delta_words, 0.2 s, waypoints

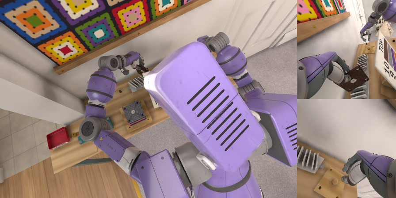R 177 811 570, 0 100 0, -24 0 97, 13, tips 15 33 124, 24 61 126, 7 61 125, -10 41 65. L -166 740 460, 19 98 0, -50 10 -86, 2, tips 15 -39 124, 24 -56 125, 6 -56 125, -10 -41 57. Base. Camera 926, -15 93 34, 99 16 0

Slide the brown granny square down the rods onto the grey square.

R right 0 close 1t500501500m500500500r500500500 L left 13 up 4 near 12 tipnear 5 ccw 7 tipright 4 close 2t502487495i499506498m500506497r500500500 B500500500
